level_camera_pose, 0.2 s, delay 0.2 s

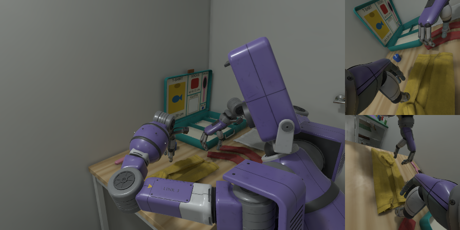R 176 488 923, 1 100 0, -100 1 5, 37, tips 15 21 124, 21 73 125, 4 73 125, -12 73 122. L -18 483 848, 1 100 -3, -5 -3 -100, 36, tips 15 -21 125, 21 -72 126, 4 -73 126, -13 -73 122. Base. Camera 581, -1 33 94, 100 2 0
R544622481501600500400501505037t500500500i500500500m500500500r500500500 L496621462501600497495497400036t500500500i500500500m500500500r500500500 B500500500

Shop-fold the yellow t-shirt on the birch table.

R546622479498600499402498483038i500499500m500501500 L503621469500600501471501404037t500501500
